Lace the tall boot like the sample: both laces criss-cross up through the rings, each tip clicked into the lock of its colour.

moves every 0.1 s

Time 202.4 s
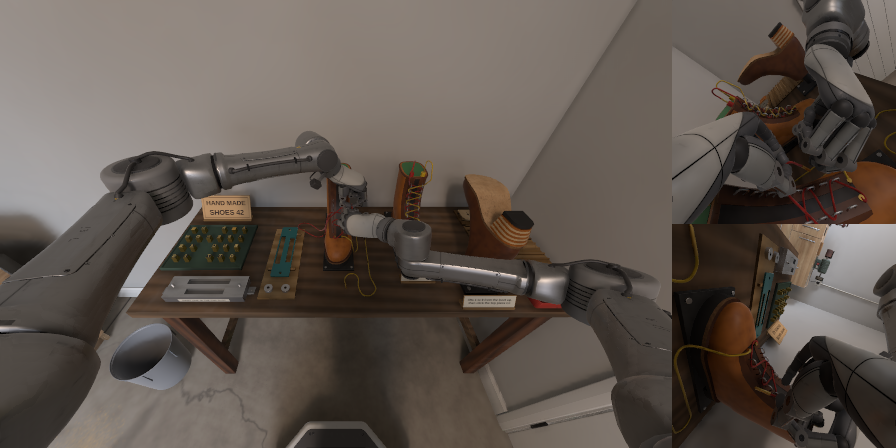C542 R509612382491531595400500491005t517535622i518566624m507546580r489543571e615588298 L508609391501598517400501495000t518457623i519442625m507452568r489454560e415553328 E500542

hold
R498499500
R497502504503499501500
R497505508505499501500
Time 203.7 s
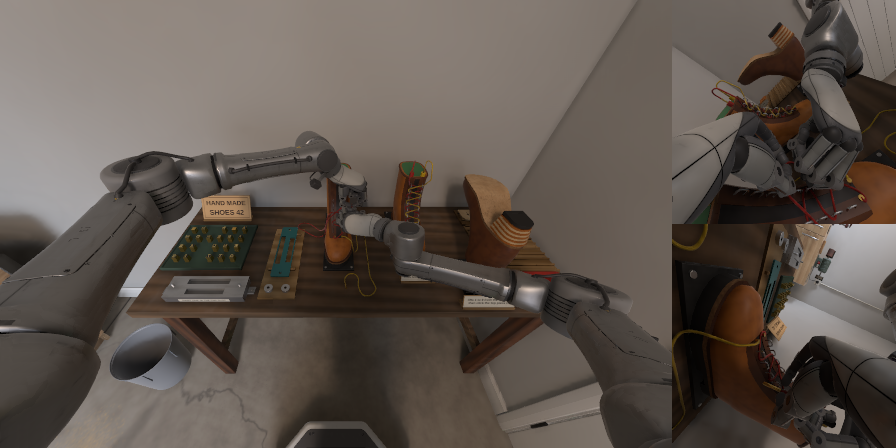C542 R508615389490524597401499490001t518538622i519564624m507546580r489543571e610597296 L508609391501598517400501495000t518457623i519442625m507452568r489454560e415553328 E500542

Rt501505500i501495500
Rt501505500i500495500
Rt501505500i500495500
Rt501505500i501495500
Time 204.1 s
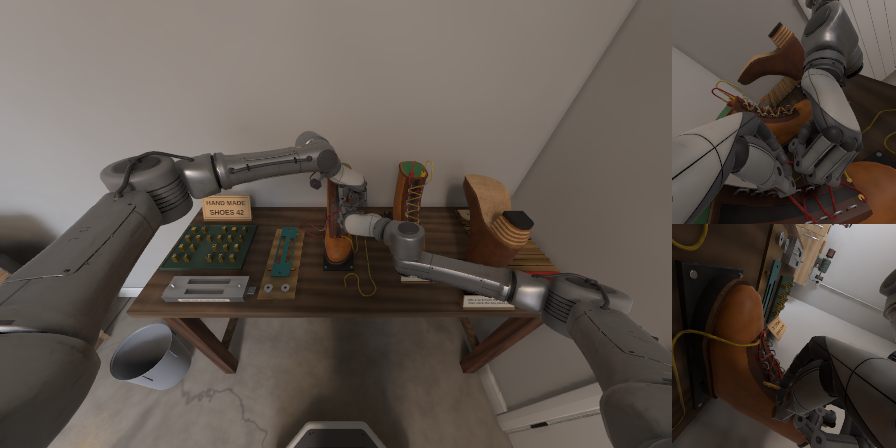C542 R508615389490524597401499490000t518542623i519559624m507546580r489543571e610597296 L508609391501598517400501495000t518457623i519442625m507452568r489454560e415553328 E500542

Rt500501499i500498499
Rt501505498i501494497m500501499r500500499
Ri501495497m500500497r500500497
Ri501495498
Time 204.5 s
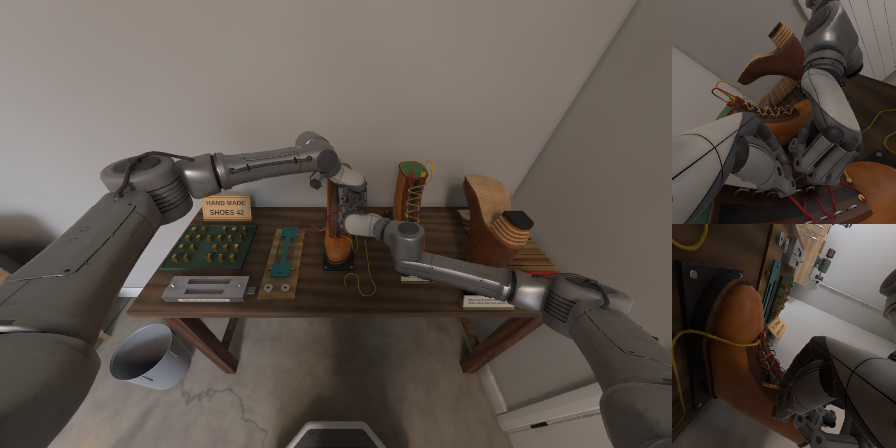C542 R508615389490524597401499490000t518543622i520558624m507547578r489543569e610597296 L508609391501598517400501495000t518457623i519442625m507452568r489454560e415553328 E500542

Rm500500496r500500497
Rr500501497 Lt501495497i501505497m500500502r500501502
Lt500502498i500498498m500501504r500501506
Rm500500498r500501498 Lt499507499i499493499m499501510r500503510
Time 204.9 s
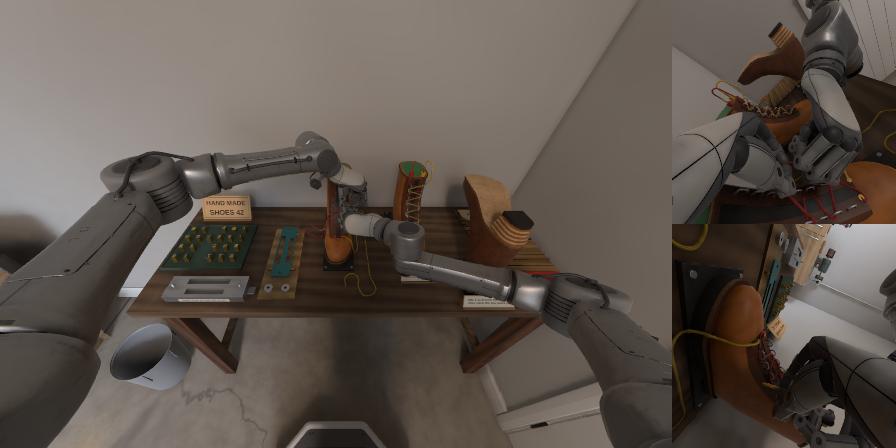C542 R508615389490524597401499490000t518543623i519558624m507547575r489544566e610597296 L508609391501598517400501495000t518458622i519440624m507453571r489455564e415553328 E500542

Lt499508499i499492499m499501506
Lt499507500i499493500m500500504r500501505
Lt500503500i500498500m500500502r500500502
hold
Rm499501499r500500499 L499498498m500500502
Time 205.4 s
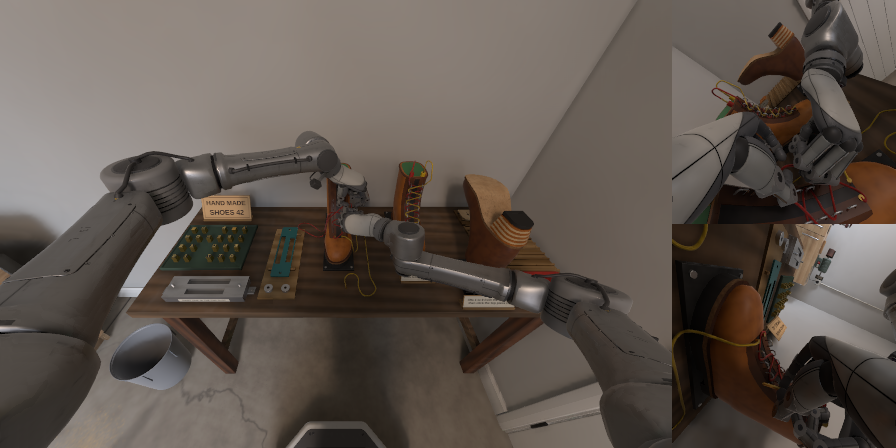C542 R508615389490524597401499490000t518543623i519558624m507547573r489545565e610597296 L508609391501598517400501495006t517465622i518433624m507453577r489456571e415553328 E500542

Rt501505498 L498494497m500500502
R500499499500501501500 L495489497501499500500m500500503
R500499498501508503500i501495497m500500499r500500499e493511498 L489485496503497497500
R499498496501516506500t501506498 L483484494504493492500
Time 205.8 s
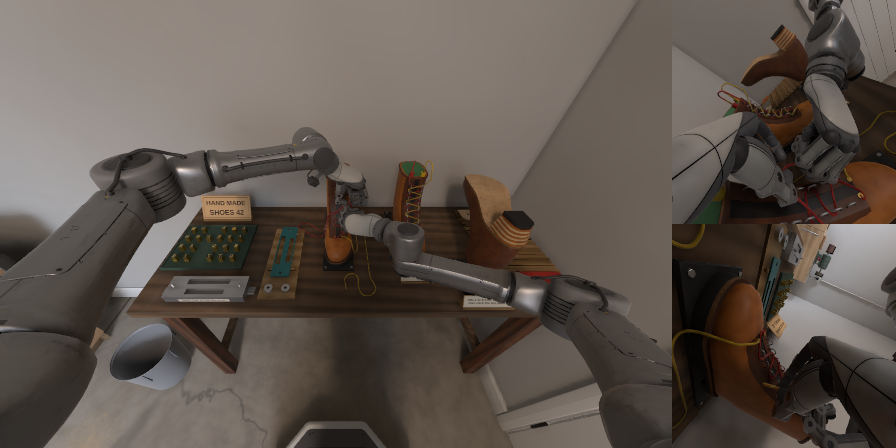C542 R508615389494524597400497495000t518543623i520558624m507548572r489545564e609599296 L506605390501598519400503493005t517465622i519433624m507454580r489456571e411551327 E500542

R498497494500523510500i501494497m500500499r500501499 L477488493504488488500
R499496493500529515500m500500499r500501499 L475495492503484485500
R500496494500529519500m500500499 L476500492502482484500
R500496496501525523500 L478503492501482483500
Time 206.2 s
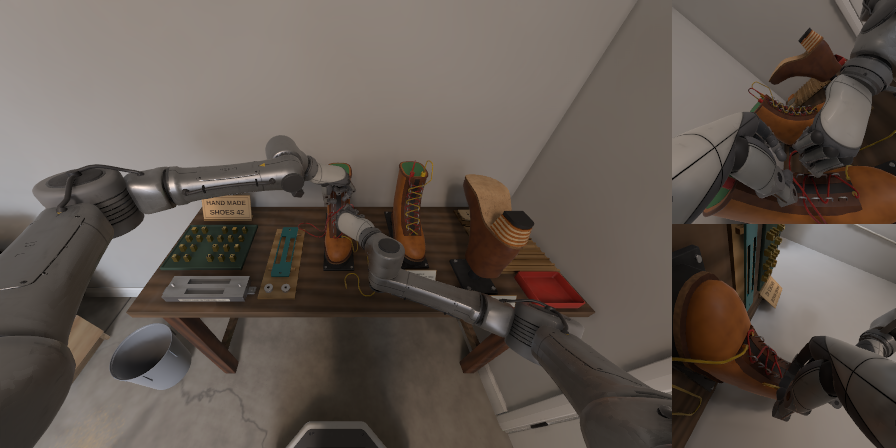C542 R510614387524527593408477531000t518543622i520558624m507548571r489546563e596616291 L497602388516595526407523472005t517465622i519433624m507454580r489456571e393556320 E500542

R500495498504520526500e455539480 L480505493499482483500
R499494499507516528500e459532480 L481505494497481483500
R497493500510511530500e463527480 L483506497496480482500
R496493501512508532500e467520483 L484507500496480480500
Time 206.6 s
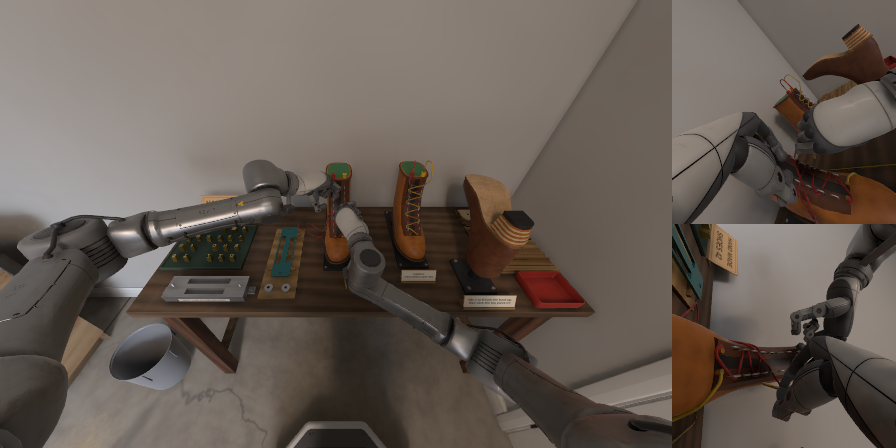C542 R510611387533532588435440547000t518543623i520558624m507548571r489546563e579630282 L490603386532590530426543448005t517465622i519433624m507454580r489456571e383576309 E500542

R495492502513505534500e473513489 L485508502496479479500
R495492502514502536500e479508495 L484507503497478479500
R494492501514499537500e484503501 L484506503497478479500
R493493502514497537500 L485506503497478480500
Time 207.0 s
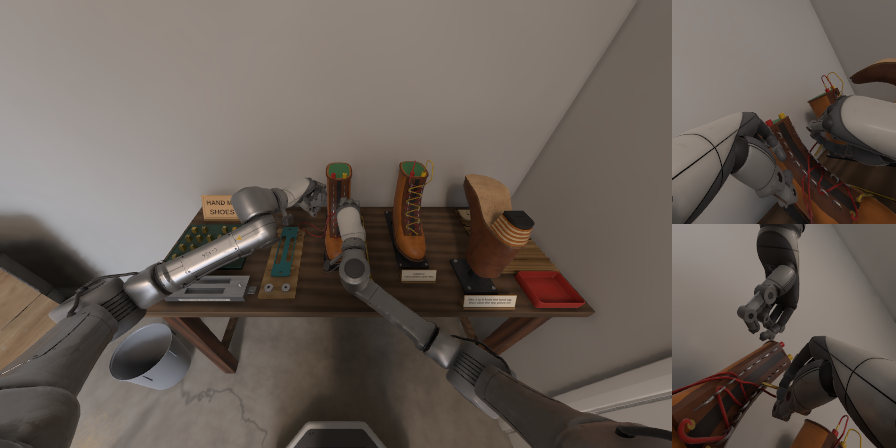C542 R507608388520530593477409534000t518543623i520558624m507548571r489546563e570635279 L484605388548580537462557427005t517465622i519433624m507454580r489456571e386604295 E500542

R492494504512497531500 L489505504498481484500
R492497507509497522500 L494504505498486488500
R493499508505498513500 L499503505499492493500
R496500507502500505500 L502502504
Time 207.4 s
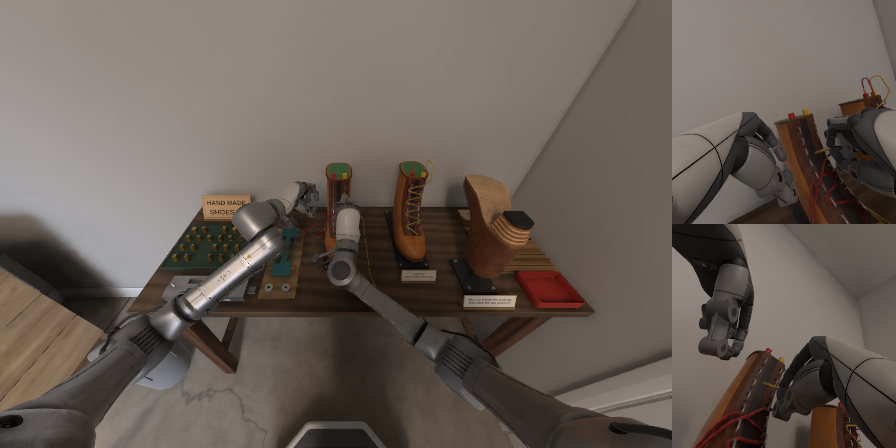C542 R503607391508522597508403522000t518543623i520558624m507548571r489546563e564633282 L480606390554572544487559420005t517465622i519433624m507454580r489456571e397620287 E500542

R499499504 L503501502
L502499500
hold
hold
hold
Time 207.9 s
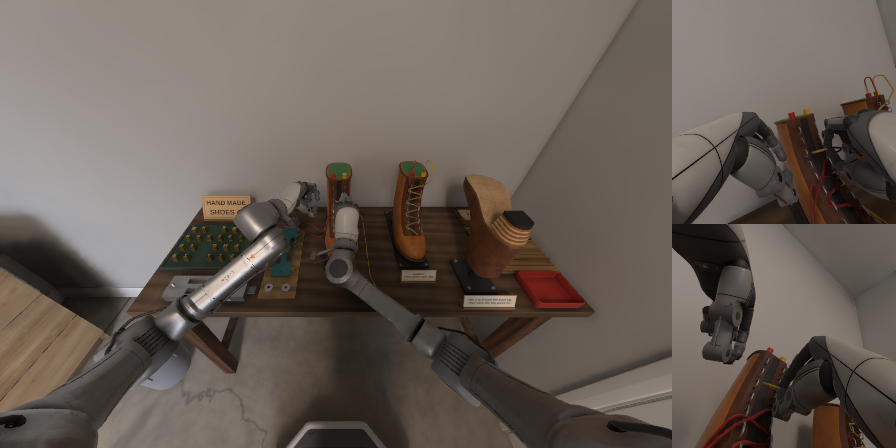C542 R503607392508522597510403521000t518543623i520558624m507548571r489546563e563633283 L481607391553571545489559420005t517465622i519433624m507454580r489456571e398621287 E500542

hold
hold
R502499499 L502499499
hold
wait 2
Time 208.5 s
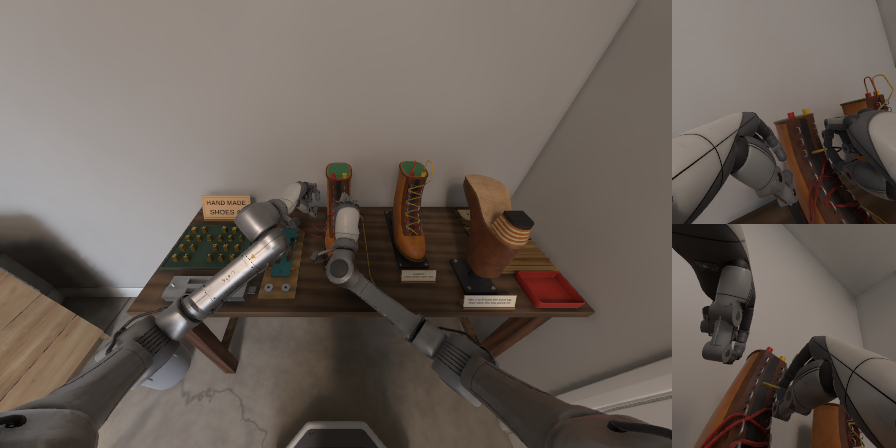C542 R503607392508522597510403521000t518543623i520558624m507548571r489546563e564633283 L481607391553571545489559420005t517465622i519433624m507454580r489456571e398621287 E500542

R498500502501504499500 L501500500503500499500
R497501505501507498500 L502500502505501499500
R496501506501506498500 L502501503506501500500
R497500505 L503501503506501500500
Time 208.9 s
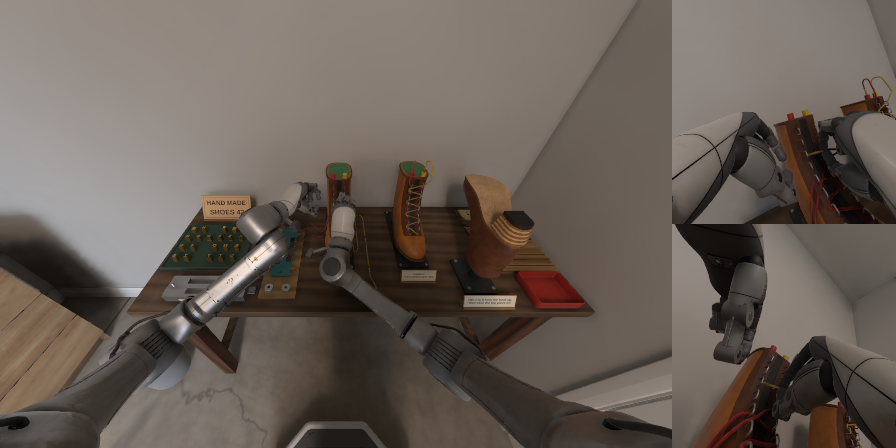C542 R502608394515520597510402519000t518543623i520558624m507548571r489546563e559632285 L482607393554568549488564424005t517465622i519433624m507454580r489456571e400623286 E500542

R498499504500497500500 L503500503507501499500
R498499503500491502500 L503500503507502499500
R498500504500487503500 L503501503506502499500
R498501505500484504500 L503501503506501499500
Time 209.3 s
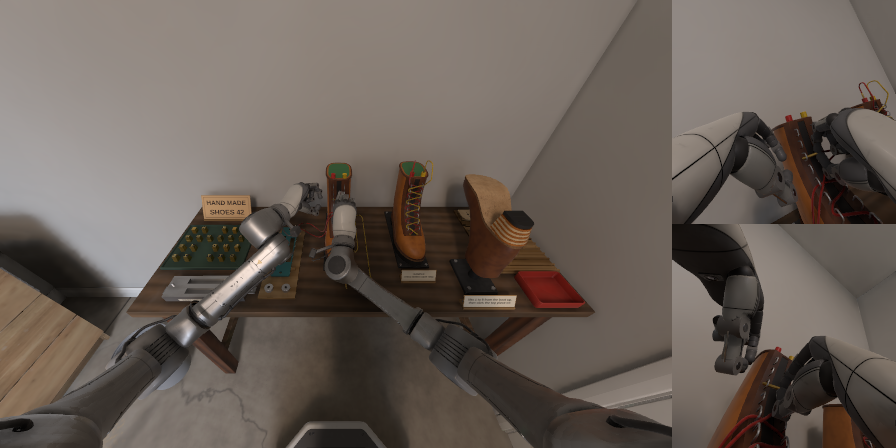C542 R500608397501520598509403520000t518543623i520558624m507548571r489546563e563631287 L483608395557562554487572431005t517465622i519433624m507454580r489456571e402625284 E500542

R497500504499483504500 L503501503506501499500
R497499503499485503500 L503500503506501500500
R495499502500487503500 L503500503507501499500
R495499502500490502500 L502500503506501499500
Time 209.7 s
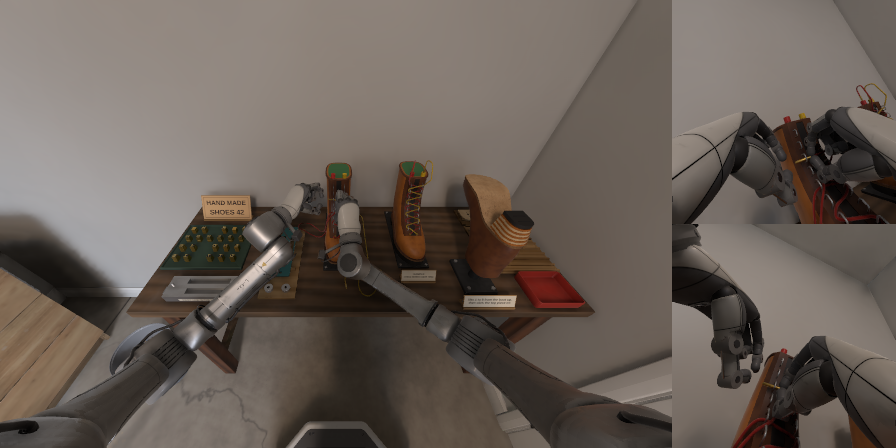C542 R497608398482521596510403523000t518543623i520558624m507548571r489546563e572627290 L484608396558557558487577438005t517465622i519433624m507454580r489456571e406628283 E500542

R497499501500494501500 L501500501504501500500
hold
hold
hold
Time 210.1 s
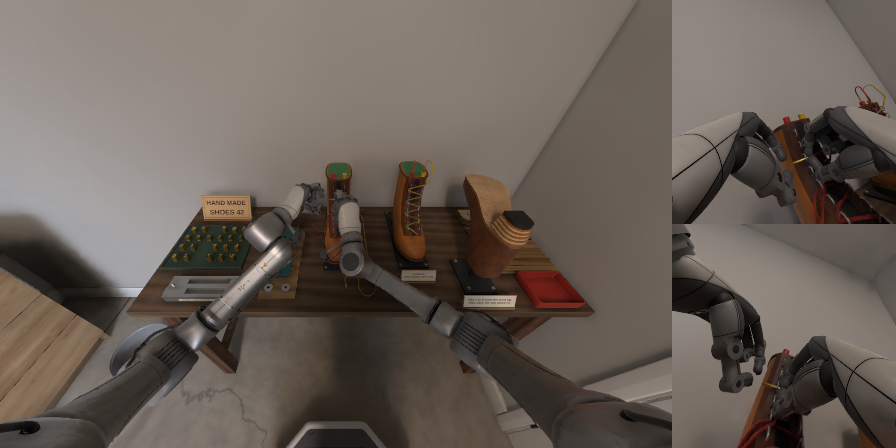C542 R496608399476520595509403523000t518543623i520558624m507548571r489546563e574625291 L484608397558555560487579440005t517465622i519433624m507454580r489456571e407628282 E500542

L502500500503500496500
L504500501508501492500
L506501502512502489500
Rt500504498i500496498 L508502503514502487500
